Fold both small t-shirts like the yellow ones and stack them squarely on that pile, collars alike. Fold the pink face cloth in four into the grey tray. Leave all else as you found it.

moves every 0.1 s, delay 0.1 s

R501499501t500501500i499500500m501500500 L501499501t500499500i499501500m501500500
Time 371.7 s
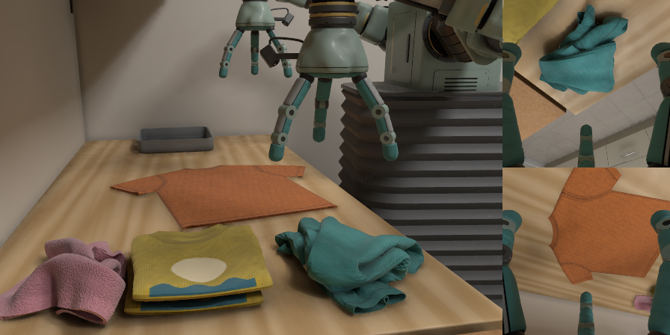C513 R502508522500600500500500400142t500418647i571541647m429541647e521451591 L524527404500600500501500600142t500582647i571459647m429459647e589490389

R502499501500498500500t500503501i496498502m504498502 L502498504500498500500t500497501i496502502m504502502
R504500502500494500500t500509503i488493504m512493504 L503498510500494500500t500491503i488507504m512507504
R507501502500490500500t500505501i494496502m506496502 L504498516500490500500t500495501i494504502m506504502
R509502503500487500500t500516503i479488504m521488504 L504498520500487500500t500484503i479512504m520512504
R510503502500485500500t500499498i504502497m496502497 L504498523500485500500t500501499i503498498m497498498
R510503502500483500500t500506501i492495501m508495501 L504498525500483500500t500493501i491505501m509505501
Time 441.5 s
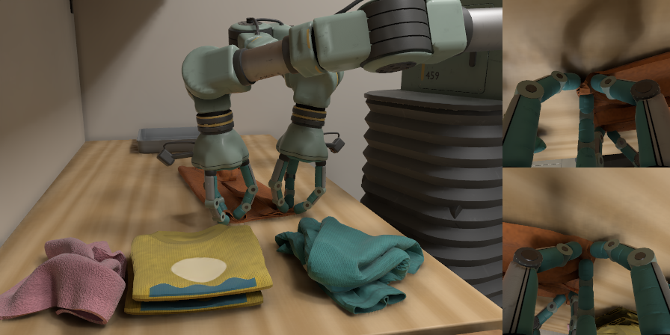C513 R517565453482598497510499401014t500485645i513507644m486508645e500493518 L489565442511599507442501581015t500515644i514492645m487493645e547491415

Lt500500501i497502499m503501499
Rt500502500i499500500m504498498 Lt500493497i489507494m512507494
Rt500506498i493496497m510494495 L502502500t500486493i480512488m520511488
R501501501t500511495i487493493m516491491 L502501500m518510489
R501501501t500518490i479488485m523487484 Lt500482489i477513482m523513482
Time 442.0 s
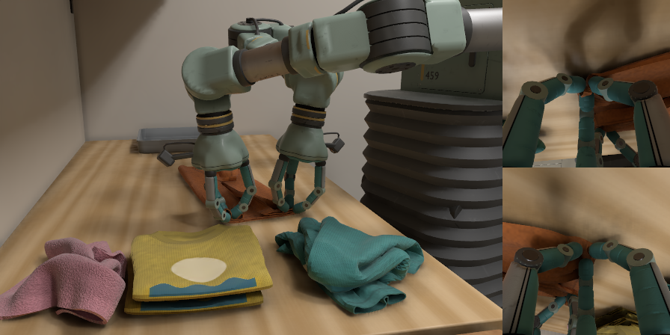C513 R517566453483598497510499401006t500488644i509505643m490505643e500493518 L489566443511599507442501581003t500511643i508496642m492496642e547491415

Rt500519489i477487482m523488483 L502501500t500482489i476513481
R501500500t500516491i479488485m517492488 Lt500483490i477512483m523512483
R501501500t500513492i482489487m514494490 Lt500484491i478512484m522512484
Rt500511494i484490490m512495493 Li479512484m521512484
Rt500509495i487492492m509497495 L502502500t500485492i480511486m520511486
Rt500507497i490494494m507498497 Lt500487493i481510487m519510487
Ri491494494m506498497 Lt500486492
Rt500514492i482489487m515493490 Lt500479486i473515477m527515477
Rt500519488i476485480m521490483 Lt500478485i472516475m528516475
Rt500523484i472483475m524488478
Ri471483474m525487478 Lt500478485
Rt500523484
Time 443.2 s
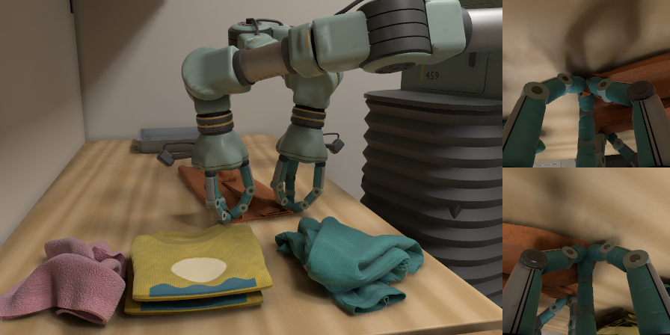C513 R517566453482598497510499401000t500491643i507505643m496501641e500493518 L488566443511599507442501581002t500510643i508496643m492496643e547491415

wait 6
R500496503499501500500 L501498503500499500500
R498492507498502500500 L499493507501498500500
R496486512498503499500 L497487512502497501500
R495481515498503499500 L496481515502496501500t500480487i474515478m526515478
R495478518498503499500 L496478516502496501500t500485491i480511485m521511485
R495477517497503500500 L496478516502496501500t500491495i486507491m514507491
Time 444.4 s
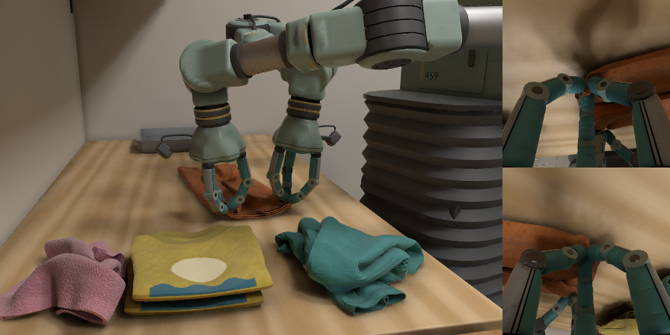C513 R515562457483598496507497400000t500491643i507505643m496500641e499491522 L487562446510599509439499579002t500510643i508496643m492496643e547490416

R496480516498503499500 L496481514502497501500t500493496i489506493m511506493
R497483512498503499500 L497483512502497501500
R498489508 L498489507t500492496m512506493
L500494504
hold
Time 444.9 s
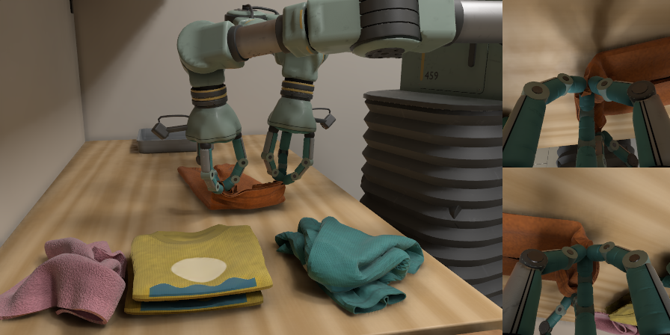C513 R513555463484598493504494400000t500491643i507505643m496500641e498485530 L485555452509599512436496577003t500511643i508496643m492496643e546486420

Li488506493
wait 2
R501498501 L502498500
R499493506499501501500 L500492505501499501500t500491496
R496486512498502501500 L497486512501498501500
R493478520498503501500 L494478520502497502500
R492474526497503501500 L492473525502497503500m513507492
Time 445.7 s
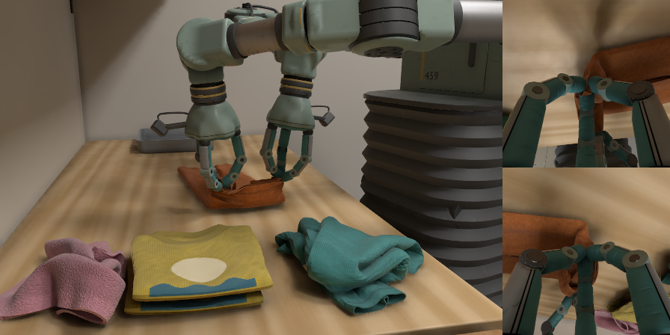C513 R512552465483598492502492400000t500491643i507505643m496500641e498482535 L484553454508599513435495576003t500510644i508496644m492496643e545485423

R490471529497503501500 L491469528503497503500i487507492
R491471529497503501500 L491469528503496503500t500491495
R492473525497503501500 L492472525503496503500
R493478521 L494477520502497503500
R496485513 L497485513
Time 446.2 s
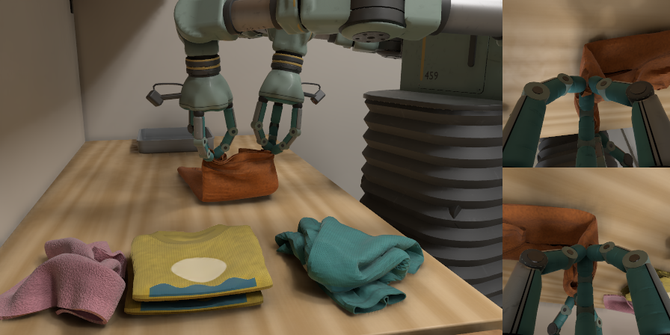C513 R509542476482598489498488401000t500491643i507505643m496500641e498476548 L480542465504599517432490572003t500510644i508496644m492496643e544480430

L500492506
hold
hold
hold
hold
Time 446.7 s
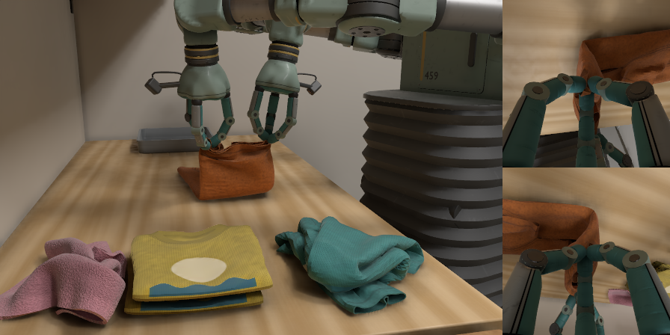C513 R507539479481598488497487401000t500491643i507505643m496500641e499474553 L478539468502598518431489571003t500510644i508496644m492496643e544479433

hold
L503499499
hold
hold
L503498499
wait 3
R502499499 L503499499
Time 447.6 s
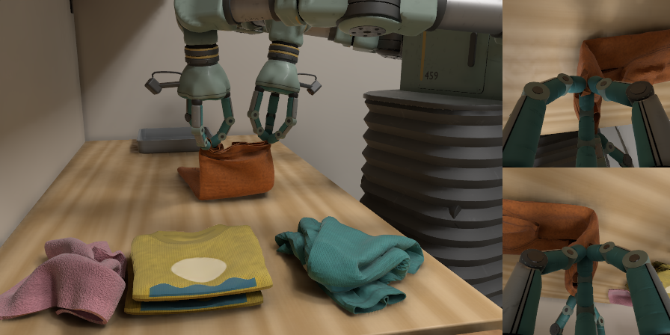C513 R507539479481598488497487401000t500491643i507505643m496500641e499474553 L478538468502598518431489571003t500510644i508496644m492496643e544479433

R502499497 L503499497 B499498500
R502499495 L504499495 B499496500
R502498493 L504499493 B499494500
R503498492 L505499492 B498492500
R504499489 L504499488 B497490500
R505499487 L505498486 B497488500
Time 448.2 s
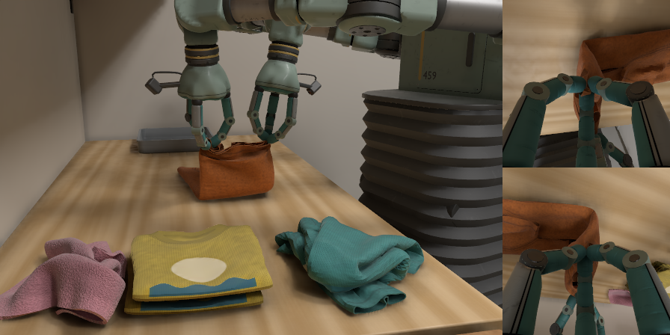C513 R507539479481598488497488401000t500491643i507505643m496500641e499474553 L478539468502598518431489571003t500510644i508496644m492496643e544478433

R505498485499500501500e498504483 L506498485 B497487500
R504498483e498504482 L506499483 B496486500
R504499482e499504479 L506499482 B496486500
R506499481e499503480 L507499481 B496485500
R506499480 L507499480 B496484500
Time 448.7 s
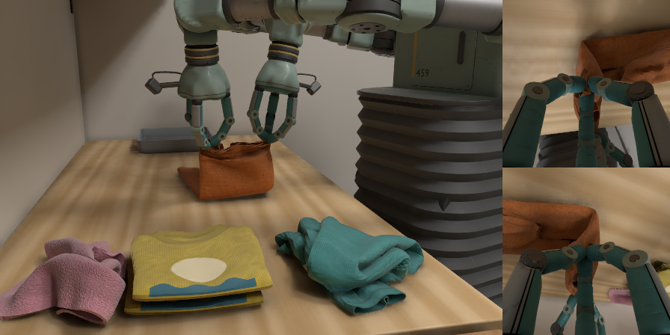C513 R507539480481597488497487401000t500491643i507505643m496500641e497474553 L478539468502598518431489571003t500510644i508496644m492496643e544477433

R506498479 L506498479 B496483500
R505498480 L506498480 B496483500
R505498480 L506498480 B496483500
R505499480 L507499480 B496484500
R506499481 L507499481 B496485500
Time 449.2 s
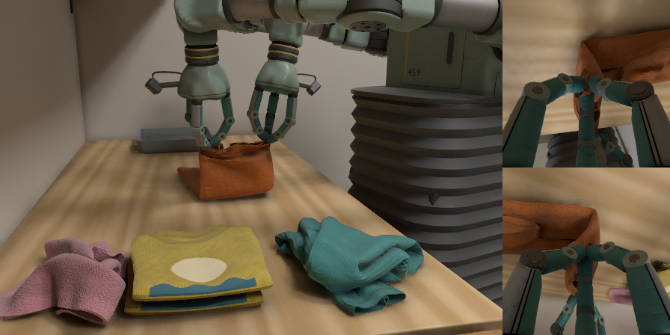C513 R507539480481597488497487401000t500491643i507505643m496500641e495474553 L478539469502598518431488571003t500510644i508496644m492496643e544477434

R505499482 L506499482 B496486500
R505498483 L505498483 B496487500
R505498485 L505498485 B497488500
R504498487 L505499487 B497489500
R504499489 L505499488 B498491500
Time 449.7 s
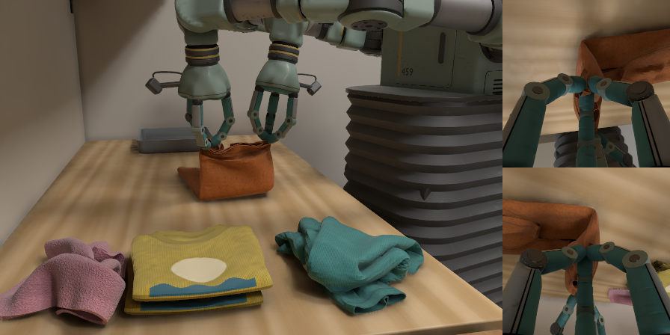C513 R507539480481597488497487401000t500491643i507505643m496500641e495473552 L479538468502598518431488571003t500510644i508496644m492496643e545476435

R503499491 L504499491 B498493500
R503499493 L504498493 B499495500
R502499495 L503499495
R502499496 L503498497
R502499496 L502499497
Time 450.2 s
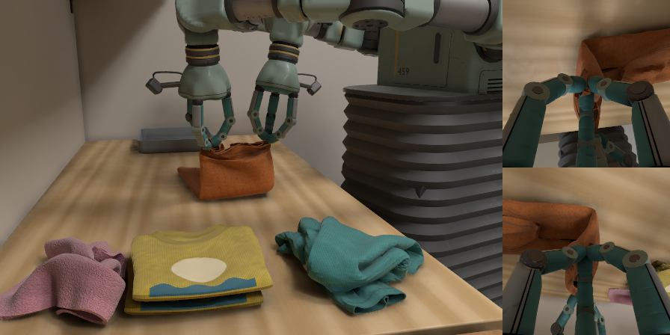C513 R507539480481597487497487401000t500491643i507505643m496500641e494473552 L479538468502598518431489571003t500510644i508496644m492496643e545476436

R502499496 L503499496500499500500 B500500498
R503498496 L504499495 B500500496
R503498496500499500500 L505498494500498500500 B500500494
R504498495500498500500 L505498493 B500500492
R505499493500497500500 L506498490500498500500 B500499490
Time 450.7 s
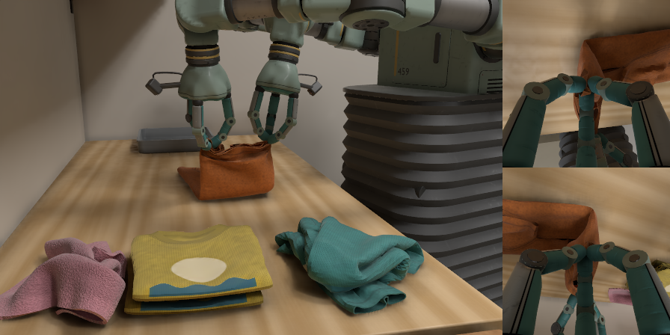C513 R507539479481597488497487401000t500491643i507505643m496500641e495473551 L479539467502598518431489571003t500510644i508496644m492496643e545476435

R505499491500497500500 L507499488500497500500 B500500489
R506499489500497500500 L508499487500497500500 B500500488
R506498488500497500500 L508499485500497500500 B500500487
R507498486500497500500 L509498482500496500500 B500500485
R508499486500496500500 L510498482500496500500 B500500484
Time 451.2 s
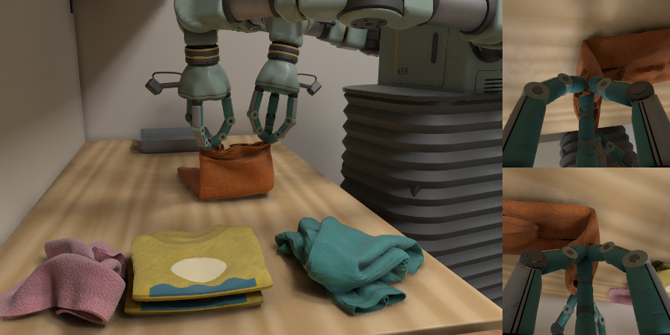C513 R507539479481597488497487401000t500491643i507505643m496500641e497473552 L479539468502598518431489571003t500510644i508496644m492496643e544476432

R508499485500496500500 L511498480500496500500 B500500482
R509499483500495500500e503508483 L511499479500496500500 B500500481
R509499482500495500500e503508483 L512499478500495500500 B500500480
R510499481500495500500e503507483 L512499476500494500500 B500500479
R510498481499495501500e504505481 L513498475500494500500 B500500478
